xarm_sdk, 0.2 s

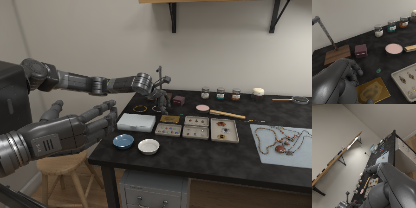R 471 -92 348, -7 100 -1, 100 7 -1, 96, tips 15 -12 123, 21 106 124, 4 106 125, -13 107 122, -28 104 102. L 555 467 48, 39 0 -92, -1 -100 0, 41, tips 15 -9 117, 15 -85 117, 6 -44 74, -10 -40 66, -22 -39 59. Camera 709 -458 550, -20 87 -45, 98 21 -3
right.set_servo_cartesian([471.5, -92.1, 347.8, -136.5, -89.5, 50.5])
right.set_gripper_position(850)
right.move_thumb(15.0, -12.0, 123.1)
right.move_index(21.1, 105.6, 124.2)
right.move_middle(4.0, 106.3, 125.3)
right.move_ring(-12.5, 106.7, 121.6)
right.move_little(-28.1, 104.4, 102.2)
left.set_servo_cartesian([555.4, 467.3, 48.1, 180.0, -23.2, -0.4])
left.set_gripper_position(359)
left.move_thumb(14.8, -8.7, 116.6)
left.move_index(15.3, -84.8, 117.2)
left.move_middle(6.0, -43.7, 74.3)
left.move_ring(-10.0, -40.1, 66.2)
left.move_little(-21.5, -39.2, 59.1)

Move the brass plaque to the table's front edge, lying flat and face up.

right.set_servo_cartesian([471.4, -92.1, 347.8, -141.9, -89.5, 55.9])
left.set_servo_cartesian([558.1, 466.5, 42.7, 180.0, -23.2, -0.4])
left.set_gripper_position(357)
left.move_thumb(14.4, -9.1, 116.4)
left.move_middle(6.0, -43.7, 73.6)
left.move_ring(-10.1, -40.2, 65.5)
left.move_little(-21.3, -39.1, 59.0)
